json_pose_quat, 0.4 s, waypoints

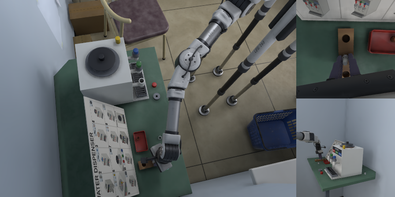R 761 498 35, 20 3 -98, 16 -99 1, 17. Base. Camera 868 558 1121, -15 -32 -94, -95 30 5
{"arm": {"position": [0.761, 0.498, 0.035], "rotation": [0.005, -0.991, -0.081, -0.102], "gripper": 0.017}, "base": [0.000, 0.000, 0.000]}

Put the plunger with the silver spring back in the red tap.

{"arm": {"position": [0.761, 0.498, 0.037], "rotation": [0.005, -0.992, -0.080, -0.102], "gripper": 0.032}}
